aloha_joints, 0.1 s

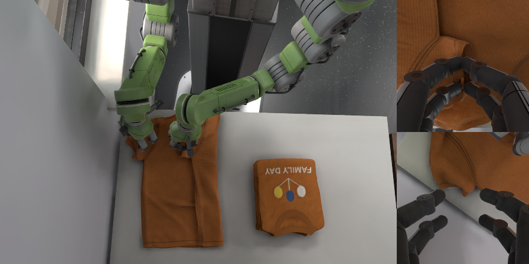R joints 0 -38 45 116 106 158 56, 338 -219 150, 11 -8 -99, 61 79 1, 40, tips 19 -28 147, 18 28 146, -18 28 147, -18 -28 147. L joints -53 -11 17 102 136 120 -61, 317 -96 49, 17 -13 -98, 28 -94 17, 0, tips 18 4 147, 18 -6 148, -18 -8 148, -18 9 148. Torso joints 751. Base. Camera 562 1 1203, -24 -4 -97, -17 99 0
[-0.933, -0.185, 0.304, 1.785, 2.366, 2.097, -1.066, 0.00, 0.018, 0.004, 0.147, 0.018, -0.006, 0.148, -0.018, -0.008, 0.148, -0.018, 0.009, 0.148, 0.007, -0.662, 0.786, 2.025, 1.857, 2.759, 0.978, 0.31, 0.019, -0.028, 0.147, 0.018, 0.028, 0.146, -0.018, 0.028, 0.147, -0.018, -0.028, 0.147, 0.751, 0.000, 0.000, 0.000]

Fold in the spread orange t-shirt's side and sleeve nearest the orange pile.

[-0.931, -0.195, 0.315, 1.796, 2.355, 2.116, -1.081, 0.00, 0.018, -0.021, 0.132, 0.018, 0.030, 0.123, -0.018, 0.031, 0.122, -0.018, -0.030, 0.123, 0.007, -0.662, 0.786, 2.026, 1.857, 2.759, 0.978, 0.32, 0.019, -0.027, 0.146, 0.018, 0.028, 0.146, -0.018, 0.029, 0.146, -0.018, -0.028, 0.146, 0.751, 0.000, 0.000, 0.000]
